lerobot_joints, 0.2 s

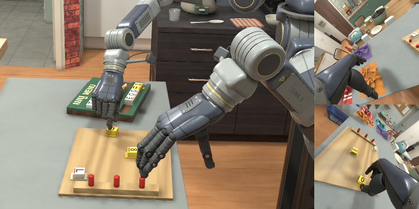R joints 31 83 -108 84 100 -36 -24, 500 -17 49, 0 1 -100, 34 94 1, 20, tips 15 22 124, 15 72 125, 7 44 74, -10 40 66, -21 39 59. L joints 82 68 -40 81 66 -96 -19, 428 549 248, 0 0 -100, -100 0 0, 96, tips 15 12 123, 21 -106 124, 4 -106 125, -13 -107 122, -28 -104 102. Torso joints 598. Base. Camera 596 1319 716, -15 -90 -41, -99 14 5
{"right_j1.pos": 30.6, "right_j2.pos": 83.1, "right_j3.pos": -107.8, "right_j4.pos": 84.0, "right_j5.pos": 100.4, "right_j6.pos": -35.8, "right_j7.pos": -24.3, "right_grip.pos": 21, "right_thumb_x.pos": 15.4, "right_thumb_y.pos": 22.4, "right_thumb_z.pos": 124.2, "right_index_x.pos": 15.2, "right_index_y.pos": 71.7, "right_index_z.pos": 125.3, "right_middle_x.pos": 6.7, "right_middle_y.pos": 43.8, "right_middle_z.pos": 74.2, "right_ring_x.pos": -9.6, "right_ring_y.pos": 39.8, "right_ring_z.pos": 66.0, "right_little_x.pos": -21.5, "right_little_y.pos": 39.3, "right_little_z.pos": 59.4, "left_j1.pos": 81.8, "left_j2.pos": 68.2, "left_j3.pos": -39.8, "left_j4.pos": 81.2, "left_j5.pos": 66.5, "left_j6.pos": -95.9, "left_j7.pos": -19.3, "left_grip.pos": 100, "left_thumb_x.pos": 15.1, "left_thumb_y.pos": 12.0, "left_thumb_z.pos": 123.1, "left_index_x.pos": 21.1, "left_index_y.pos": -105.7, "left_index_z.pos": 124.2, "left_middle_x.pos": 4.0, "left_middle_y.pos": -106.2, "left_middle_z.pos": 125.3, "left_ring_x.pos": -12.5, "left_ring_y.pos": -106.9, "left_ring_z.pos": 121.5, "left_little_x.pos": -28.1, "left_little_y.pos": -104.4, "left_little_z.pos": 102.2, "t1.pos": 598.2, "forward.pos": 0.0, "left.pos": 0.0, "turn_left.pos": 0.0}

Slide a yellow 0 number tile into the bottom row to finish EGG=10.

{"right_j1.pos": 30.5, "right_j2.pos": 82.1, "right_j3.pos": -108.5, "right_j4.pos": 83.4, "right_j5.pos": 99.4, "right_j6.pos": -35.2, "right_j7.pos": -24.5, "right_grip.pos": 21, "right_thumb_x.pos": 15.5, "right_thumb_y.pos": 22.2, "right_thumb_z.pos": 124.2, "right_index_x.pos": 15.1, "right_index_y.pos": 71.5, "right_index_z.pos": 125.3, "right_middle_x.pos": 6.7, "right_middle_y.pos": 43.8, "right_middle_z.pos": 74.4, "right_ring_x.pos": -9.7, "right_ring_y.pos": 39.8, "right_ring_z.pos": 66.1, "right_little_x.pos": -21.1, "right_little_y.pos": 39.1, "right_little_z.pos": 59.5, "left_j1.pos": 81.7, "left_j2.pos": 68.2, "left_j3.pos": -39.8, "left_j4.pos": 81.2, "left_j5.pos": 66.5, "left_j6.pos": -96.0, "left_j7.pos": -19.2, "left_grip.pos": 100, "left_thumb_x.pos": 15.1, "left_thumb_y.pos": 12.0, "left_thumb_z.pos": 123.1, "left_index_x.pos": 21.1, "left_index_y.pos": -105.7, "left_index_z.pos": 124.2, "left_middle_x.pos": 4.0, "left_middle_y.pos": -106.2, "left_middle_z.pos": 125.3, "left_ring_x.pos": -12.5, "left_ring_y.pos": -106.9, "left_ring_z.pos": 121.5, "left_little_x.pos": -28.1, "left_little_y.pos": -104.4, "left_little_z.pos": 102.2, "t1.pos": 598.2, "forward.pos": -0.1, "left.pos": -0.1, "turn_left.pos": 0.0}
